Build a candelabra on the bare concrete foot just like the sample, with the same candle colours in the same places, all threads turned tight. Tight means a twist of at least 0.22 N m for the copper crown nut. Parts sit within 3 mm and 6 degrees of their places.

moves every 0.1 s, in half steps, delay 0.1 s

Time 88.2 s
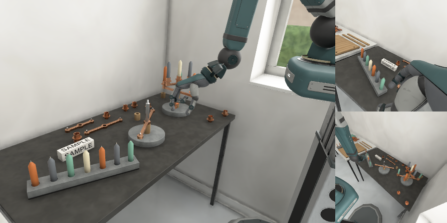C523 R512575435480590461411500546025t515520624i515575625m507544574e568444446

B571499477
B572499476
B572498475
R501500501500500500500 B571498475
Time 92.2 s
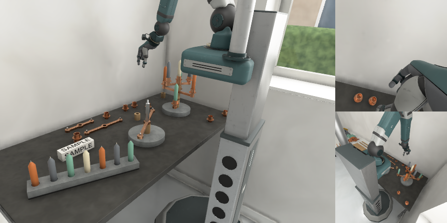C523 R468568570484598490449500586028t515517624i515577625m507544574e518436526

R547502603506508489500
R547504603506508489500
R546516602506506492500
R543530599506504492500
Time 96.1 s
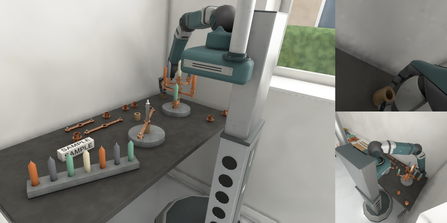C523 R500635645509599504455500589018t516524624i515570625m507544574e528510571

Rt500505499i501495499m500500499
Rt500510498i501490498m500500497
Rt501513497i501487497
Rm500500497
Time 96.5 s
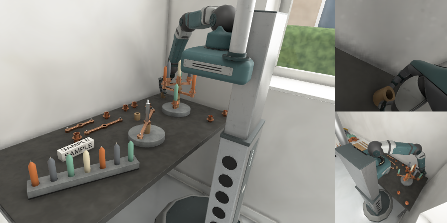C523 R500635645509599504455500589016t515526624i516569625m507544572e528510571

Rt501514497i501487497m500500497
Ri502487497m500500497
Rm500500497
Rm500500497
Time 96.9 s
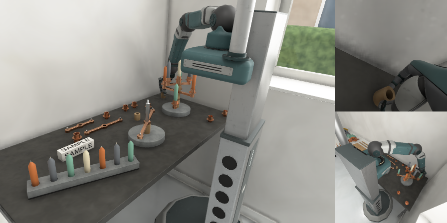C523 R500635645509599504455500589015t515526624i515569625m507544569e528510571

R500494500
R500464497m500500497
R497432494
R496406490500498500500
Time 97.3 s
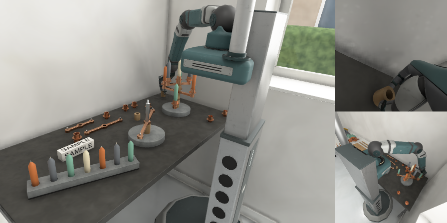C523 R500630645509599505455500589015t515526624i515569625m507544565e528507571

R495394486m500501498
R497390484500498500500
R497390484
R497390484499498499500
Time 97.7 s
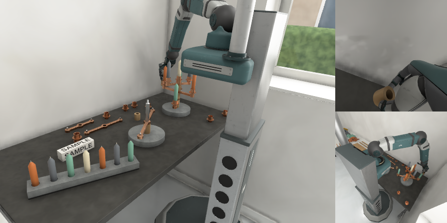C523 R499609642509599505454499589015t515526624i515569625m507545563e527486569

R495388486
R495388486
R497390484499498499500
R497390484
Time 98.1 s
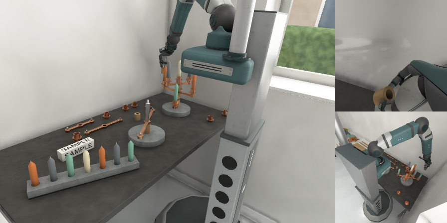C523 R498585638509599505453500588015t515526624i515569625m507545563e529466562

R495390486
R495390486500498500500
R494392481
R490396468499496499500
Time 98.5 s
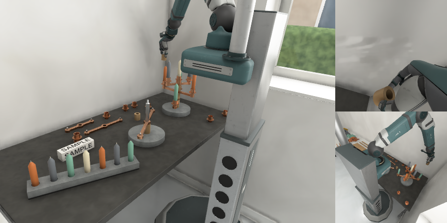C523 R498562635509599506452499587015t515526624i515569625m507545563e532449552

R487406453499494499500
R480430430500492500500
R474454411499490501500
R470476398497486500500
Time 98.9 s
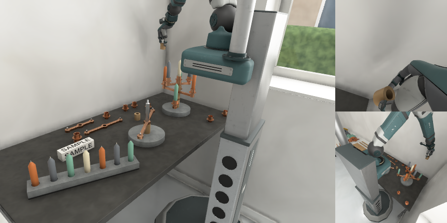C523 R495546626509599506448499586015t515526624i515569625m507545563e535436538

R469492394499484499500
R467500392500484500500
R466502391499482501500
R466502391497482500500
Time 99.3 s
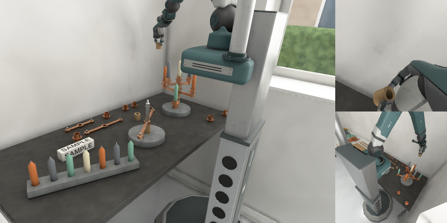C523 R488543601508599507438499579015t515526624i515569625m507545563e536428525

R466500391499480499500
R466500391499478499500
R465500389500478500500
R465502389499476501500
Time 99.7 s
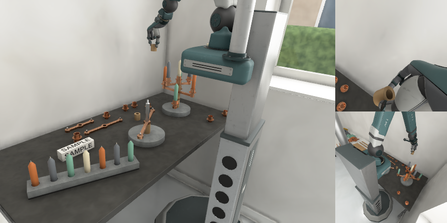C523 R482543579508599508427500568015t515526624i515569625m507545563e537424514

R463502390497476500500
R466502393497474500500
R469500399500474500500
R471500411499478501500
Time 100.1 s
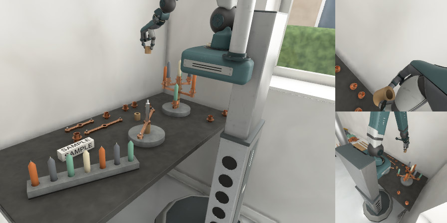C523 R476543560506599509417500556015t515526624i515569625m507545563e539421505

R476500425497482500500
R483500454497488500500
Rt502513497
hold
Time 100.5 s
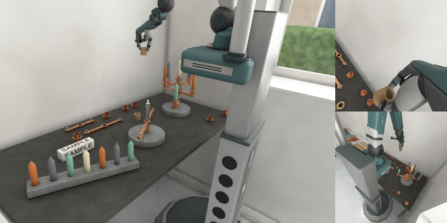C523 R472543545505599510411500545015t515526624i515569625m507545563e541420500

hold
hold
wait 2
R499502499
hold
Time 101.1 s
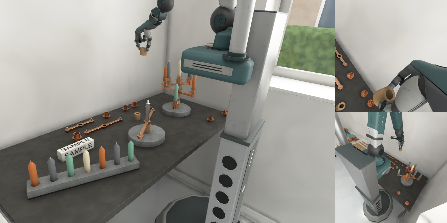C523 R472543545505599509411500545016t516526624i515569625m507545563e541420500

R500500500
hold
hold
B499500498
B498500493
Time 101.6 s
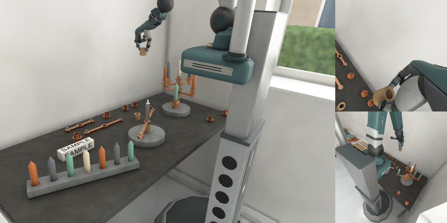C523 R472543545505599509411500545016t516526624i515569625m507545563e540420500

B496500485
B494500476
B492500467
R501500501 B490500460
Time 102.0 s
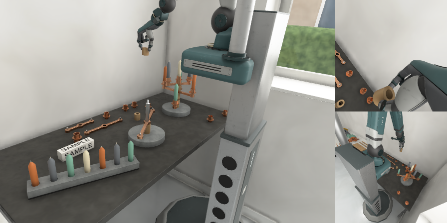C523 R474543547505599509412500547016t516526624i515569625m507545563e542420500

B487501453
B485501446
B484501440
B483501435
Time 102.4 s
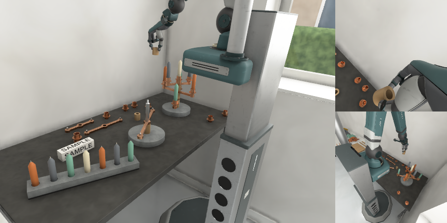C523 R487543555506599508418500558016t516526624i515569625m507545563e549420501

B481501430
R501500501 B480501425
B479502421
B478502418
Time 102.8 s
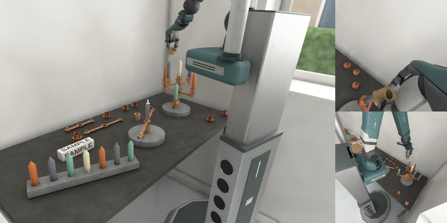C523 R512543566508599507433500575016t516526624i515569625m507545563e559420499

R500500500500500500500 B478502416
B478502416
B477502414
B477502415
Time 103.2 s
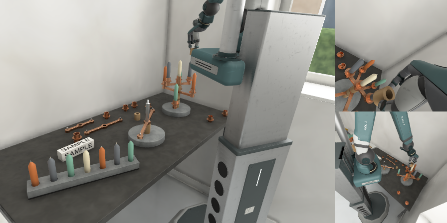C523 R541543571509599504454500589016t516526624i515569625m507545563e571420495

B477502416
B478502418
B479502420
B480502423
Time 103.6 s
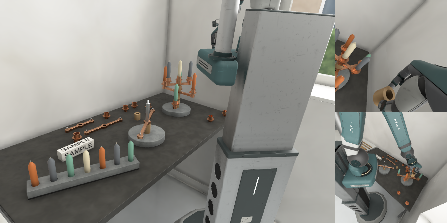C523 R571543569510599502477500597016t516526624i515569625m507545563e581420488

B481502428
B482502433
B483501439
B485501445
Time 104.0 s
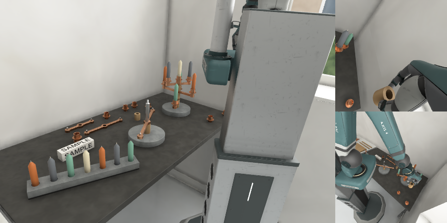C523 R594543562510599500496500600016t516526624i515569625m507545563e589420479

B487501450
B489501456
B490501464
R500500500 B493501472
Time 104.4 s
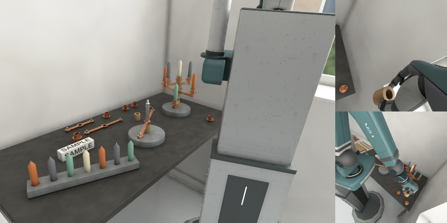C523 R611543553510599498512500599016t516526624i515569625m507545563e593420473

Rt500513496 B495501481
R499500501 B497501489
B497501495
B492501499
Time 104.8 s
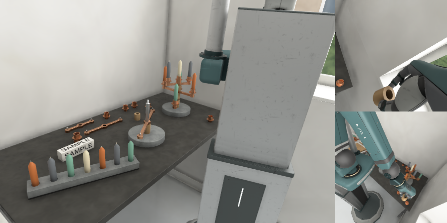C523 R618543548510599498519500598015t516526624i515569625m507545563e594420470

B482501500
B470500502
B459500505
B450500506
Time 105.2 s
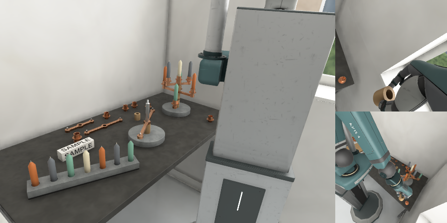C523 R618543542510599497520501598015t516526624i515569625m507545563e592420463

B443500504
B437500505
B433499504
B431499504
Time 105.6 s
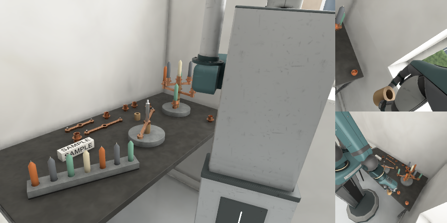C523 R610543519510599497520500598015t516526624i515569625m507545563e585420441

B431499503
B432499502
B437499502
B442499501
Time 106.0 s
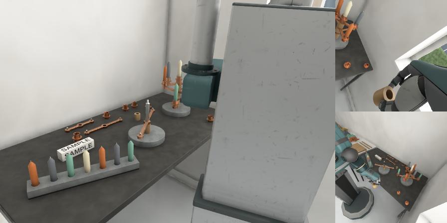C523 R600543492510599498519500598015t516526624i515569625m507545563e576420414

B450499500
B459499499
B469499498
B480500498
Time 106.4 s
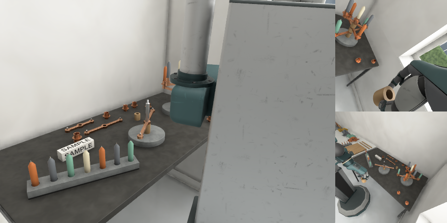C523 R593543471510599498519500598015t516526624i515569625m507545563e569420393

hold
B499500503
B502500512
B504500524
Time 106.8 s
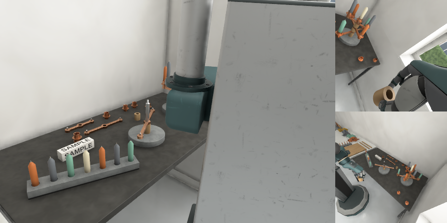C523 R591543466510599498519500598015t516526624i515569625m507545563e567420388

R497498497 B506500535
B507500544
B508500552
R499500501 B509500560
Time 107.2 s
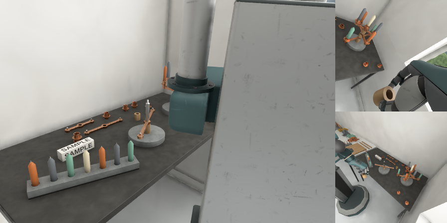C523 R581543471510599499510500600015t516526624i515569625m507545563e565420391

B510500568
R497500500501498499500 B511500574
B512500578
R500500500500500500500 B513501581
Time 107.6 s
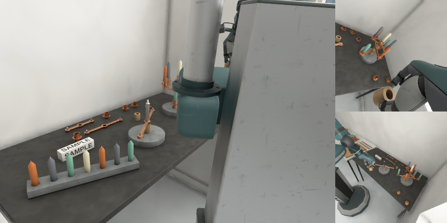C523 R560543478510599501490500599015t516526624i515569625m507545563e559420396

B513501584
B513501584
B513501583
B513501581
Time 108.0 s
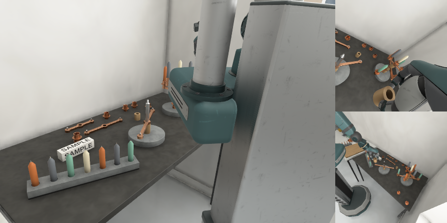C523 R532543480510599503467500594015t516526624i515569625m507545563e551420400

B512501578
B511501573
B510500566
B509500559
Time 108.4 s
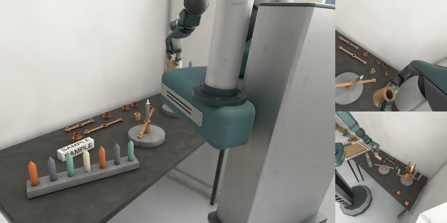C523 R505543476509599506446500584015t516526624i515569625m507545563e542420403

B508500550
B507500542
B505500532
B503500522
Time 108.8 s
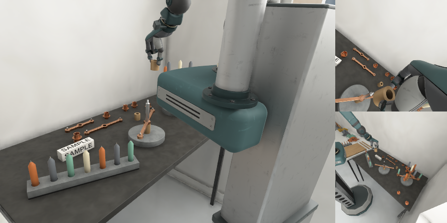C523 R489543470508599507434500575015t516526624i515569625m507545563e536420403

R501500501 B502500511
hold
R501500501
hold
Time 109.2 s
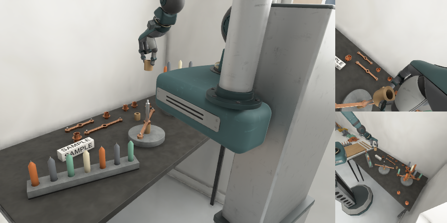C523 R484543468508599507431500572015t516526624i515569625m507545563e534420403

hold
hold
hold
R499526523500504500500t502513497
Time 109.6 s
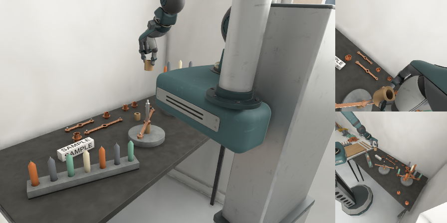C523 R484543468508599507431500572015t516526624i515569625m507545563e534420403

R498554542500506500500
R495574561500508500500
R496580568500510500500
R499582568500510500500
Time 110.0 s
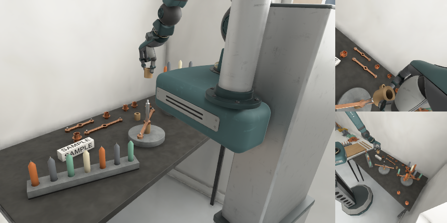C523 R484552476508599507434500575015t516526624i515569625m507545563e527424415

R499580565501508501500
R498572558501506501500
R499562550501506501500
R501548540
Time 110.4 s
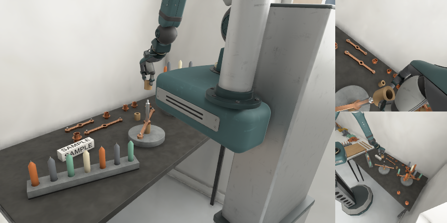C523 R483571490508599506439501579015t516526624i515569625m507545563e518436434

R501536531500502500500
R500520518500502500500
hold
hold
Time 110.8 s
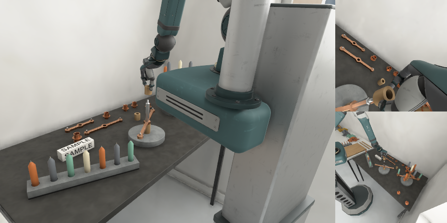C523 R483577496508599506440501580015t516526624i515569625m507545563e515443441

hold
hold
R499524501501498499500
R499546501
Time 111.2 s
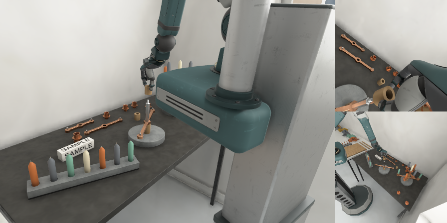C523 R483577496508599506440500580015t516526624i515569625m507545563e516443442

R499548501501498499500
R500536500
R501520499
hold
